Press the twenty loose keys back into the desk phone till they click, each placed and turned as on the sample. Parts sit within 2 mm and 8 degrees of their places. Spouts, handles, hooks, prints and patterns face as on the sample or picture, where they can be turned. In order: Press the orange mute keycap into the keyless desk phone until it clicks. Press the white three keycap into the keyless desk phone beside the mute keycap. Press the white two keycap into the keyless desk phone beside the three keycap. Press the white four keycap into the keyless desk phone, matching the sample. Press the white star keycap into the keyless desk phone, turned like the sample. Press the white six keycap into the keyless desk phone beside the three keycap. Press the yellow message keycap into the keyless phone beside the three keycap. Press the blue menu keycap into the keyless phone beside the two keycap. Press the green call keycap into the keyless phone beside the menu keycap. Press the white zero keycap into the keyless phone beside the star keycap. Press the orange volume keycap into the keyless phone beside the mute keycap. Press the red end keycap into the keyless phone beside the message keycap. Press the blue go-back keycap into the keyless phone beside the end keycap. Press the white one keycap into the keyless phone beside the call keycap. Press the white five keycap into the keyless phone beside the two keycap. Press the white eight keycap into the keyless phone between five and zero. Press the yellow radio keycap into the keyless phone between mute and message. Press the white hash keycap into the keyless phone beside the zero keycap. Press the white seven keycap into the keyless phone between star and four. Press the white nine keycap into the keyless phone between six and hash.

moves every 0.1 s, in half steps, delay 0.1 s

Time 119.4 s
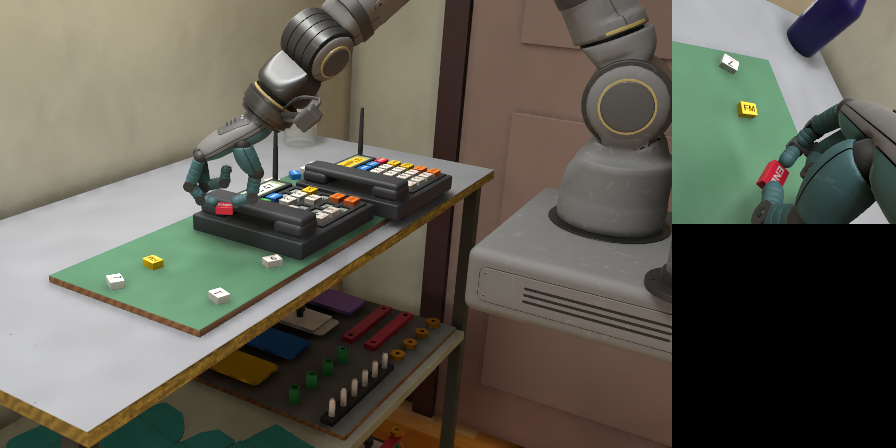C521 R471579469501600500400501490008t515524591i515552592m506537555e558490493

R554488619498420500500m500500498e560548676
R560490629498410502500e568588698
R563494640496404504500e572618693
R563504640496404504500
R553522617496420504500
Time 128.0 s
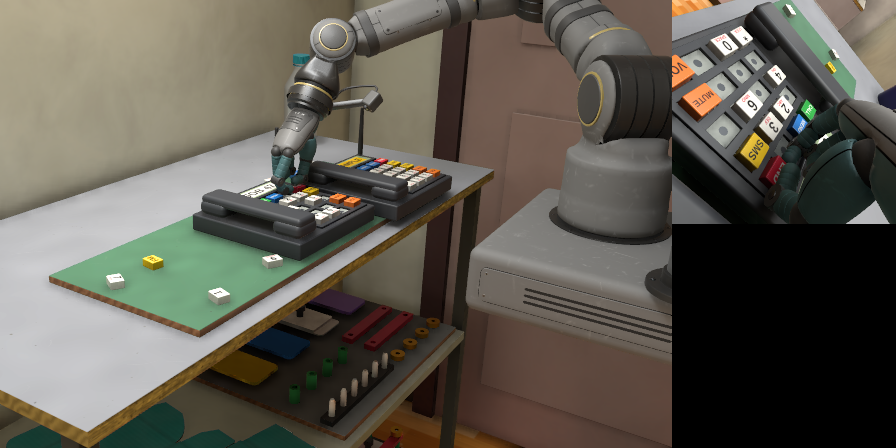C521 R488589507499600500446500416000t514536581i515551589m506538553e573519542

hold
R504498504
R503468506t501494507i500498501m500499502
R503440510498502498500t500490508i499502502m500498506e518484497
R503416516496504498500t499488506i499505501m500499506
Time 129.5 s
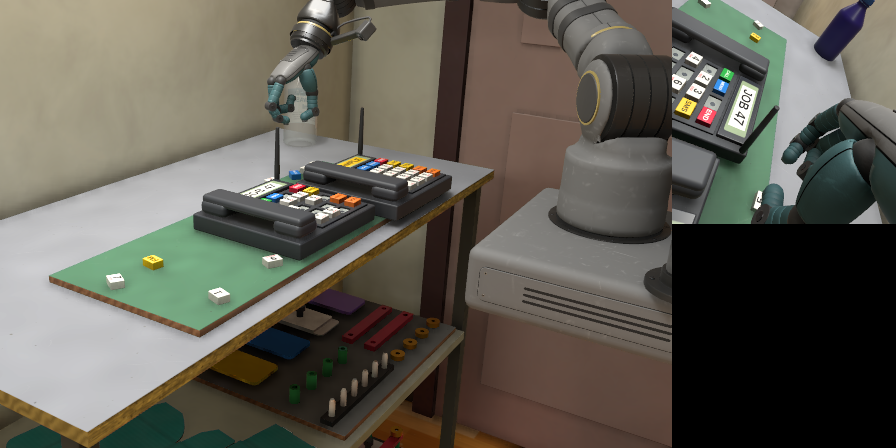C521 R487572534513598483421500439011t514523591i514557592m505537562e576517542

R492580550493518493500
R496580530
R503576512498504498500
R508568503
R508552501
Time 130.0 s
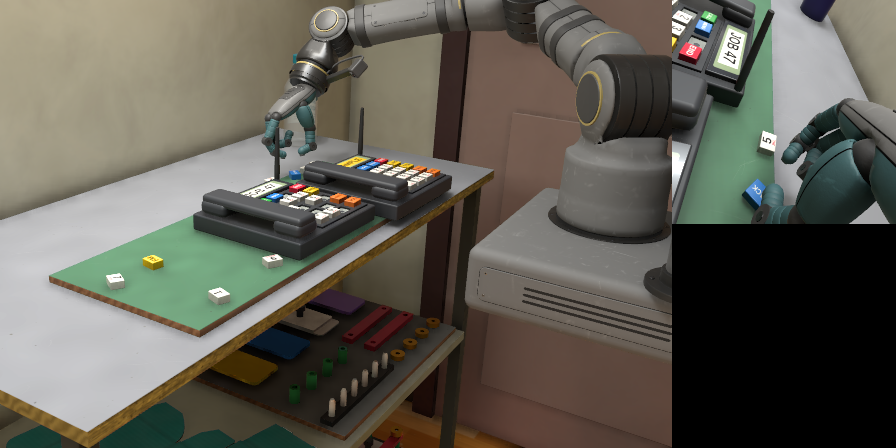C521 R486587542515596477415500447011t514523591i514557592m505537562e573526545

R506534500
hold
hold
hold
hold
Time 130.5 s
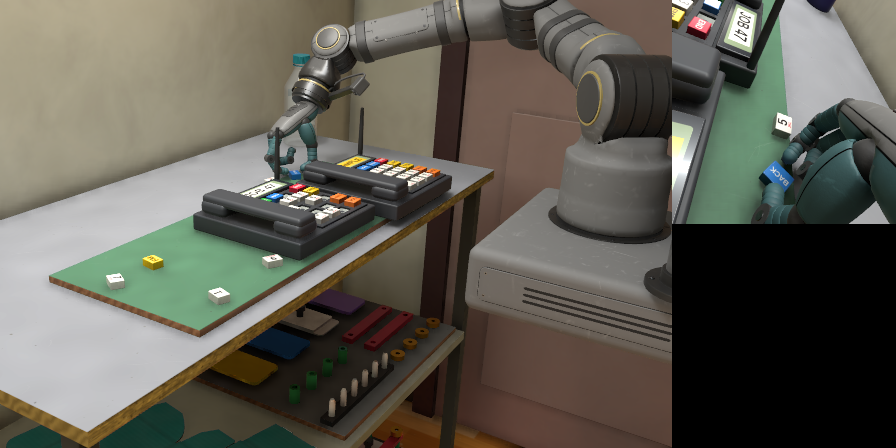C521 R487593542515596477415500447011t514523590i514557592m505537562e573529546

R500502500t500499500
hold
hold
R500502500
R498504500
Rt500498501
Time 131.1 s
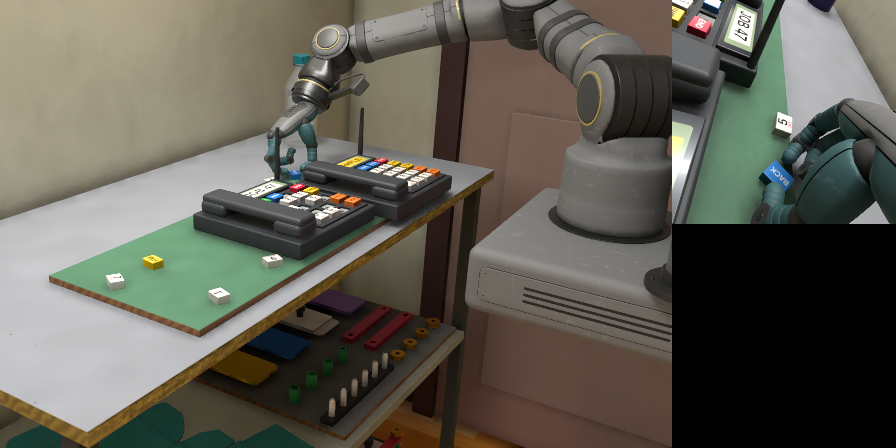C521 R487593542515596477415501447011t514523590i514557592m505537562e573529546

hold
hold
Rt500502501i500497500
Rt500504501i501495500
Rt500504500i501495500
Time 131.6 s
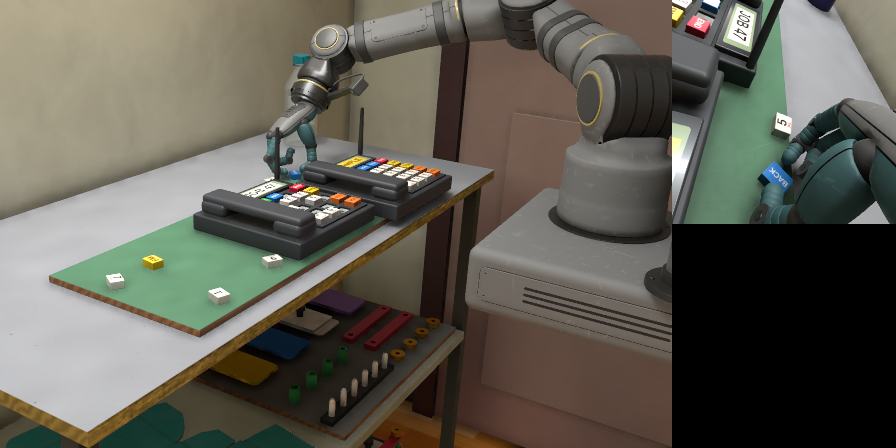C521 R487593542515596477415501447011t515523590i514556592m505537562e572529546

Rt500504500i501495500
Ri500495500
Ri500495500
Rt499499499i500498499
Rt500502498i501497497m500500499
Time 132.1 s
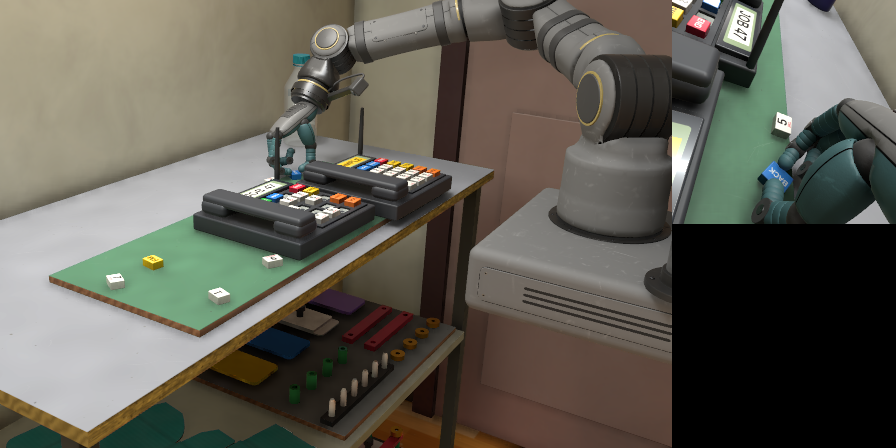C521 R487593542515596477415501447005t515526591i515550593m505537562e572529546

R500502500m500500497
R496494500t500504499i501496499e502508502
R494482500498498502500t500504499i501496499m500500497e498502500
R496458498498494502500t500505499i500495499m500500497e498490496
R503434490500486500500t500504499i500497499e497478492
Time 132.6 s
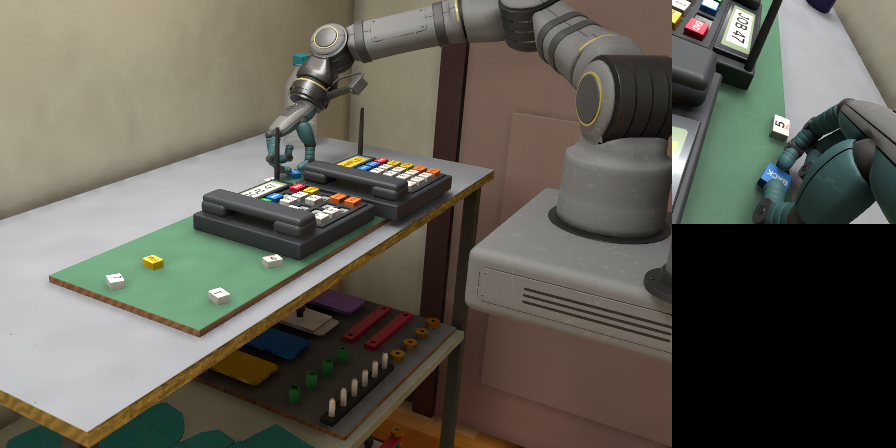C521 R486592542515596477416500446005t515526590i516549592m505537559e572530546

R512420473500466500500t500503499m500500497
R522412454500444500500
R527414438500424500500m500500499
R526420430500410500500t501504498i501496498
R520442427500404500500t501505498m500500499
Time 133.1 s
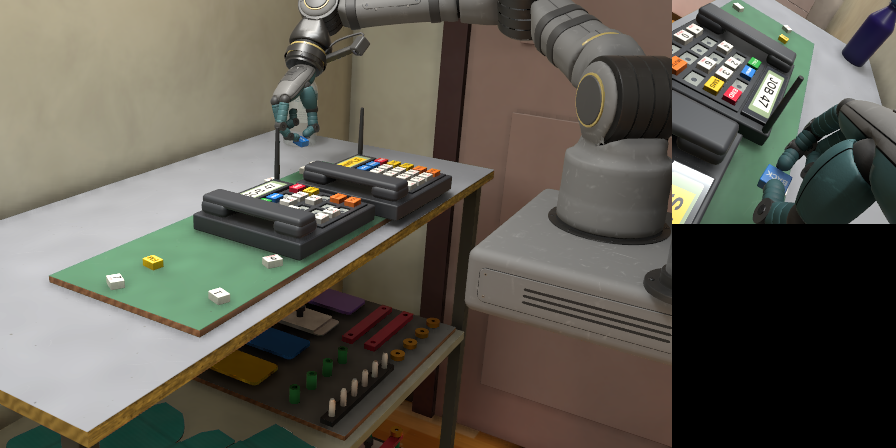C521 R490576534521596483437500422005t515526591i515549592m505537556e570525544

R516464427498402500500i501495497m500501498
R510482429498402498500t500506497i501494497
R506492430500402498500t500507497m500501498
R500498432500400498500t500505498i500496498
R495500433500402500500t500503499i500497499m500499500
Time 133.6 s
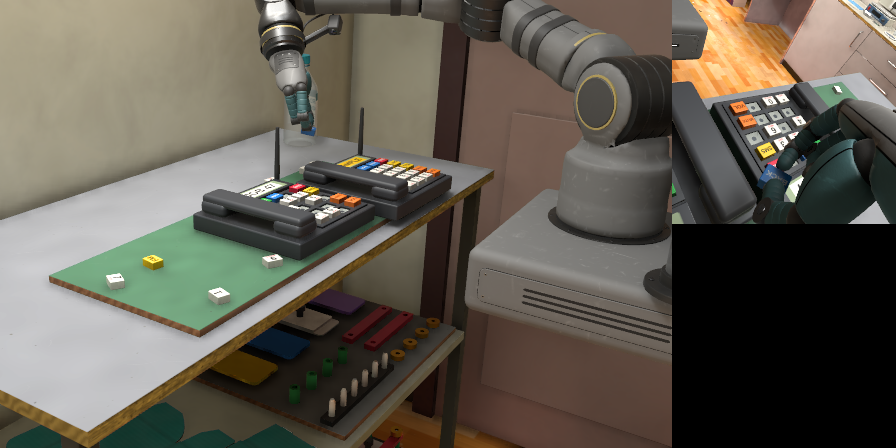C521 R492570520527596500501500400005t515526591i516549592m505538553e555526537

R491500435500402500500m500499502
R487504435500402498500e426472404
R481512438500402498500m500500502e428450374
R477520444500406500500e437448360
R478536456498420502500e453476388
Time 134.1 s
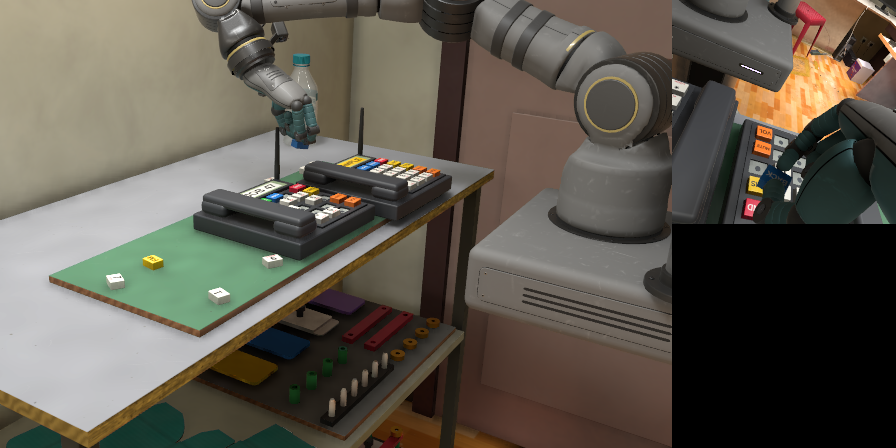C521 R490572508522596518564499424005t515526591i515549592m505537555e540524521

R481552466500436502500m500500501
R488562479500458502500
R493564489
R496550496500490502500
R500534500
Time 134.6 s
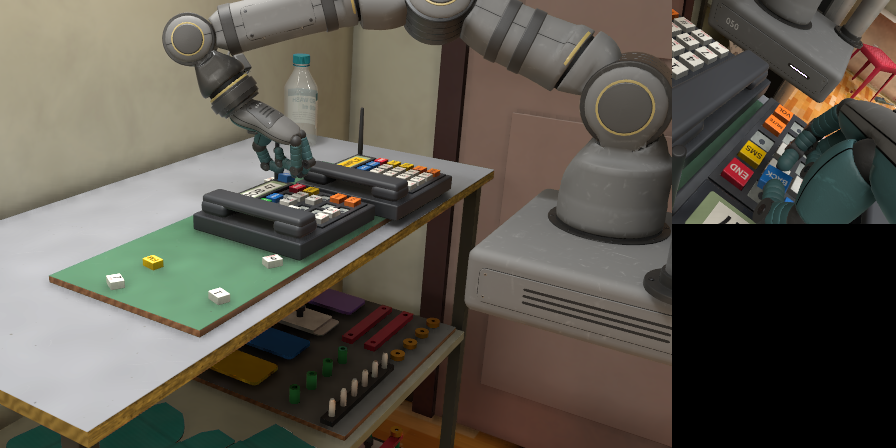C521 R486582502514596524587500451005t515526591i515549592m505537556e532523505

hold
hold
hold
hold
R500500502500506500500
R502502500500510500500
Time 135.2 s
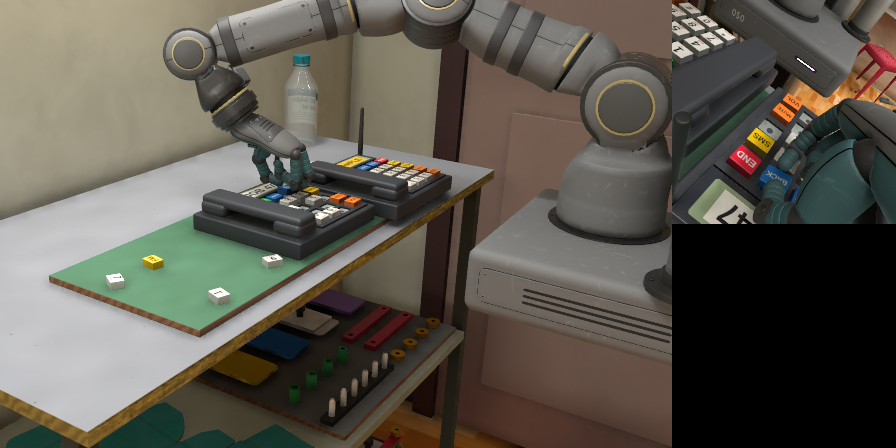C521 R486586502513596524588500452005t515526591i515549592m505537556e532524506

R502504500500510500500
R502506500
hold
R500504502
hold
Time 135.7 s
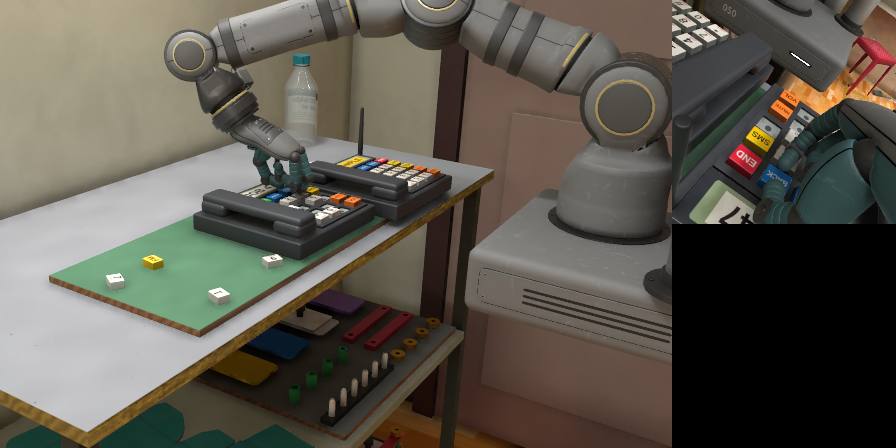C521 R487586502514596524585500448005t515526591i515549592m505537556e532524506

hold
Rt501504498i501497498
Ri501496498m500500499
R502500502t500502499i500498499
R502498502t499500500i499500500m500500501
R500494502492500503500t500499500i500501500m500500501
R498492502479500512500t500498500i500502500
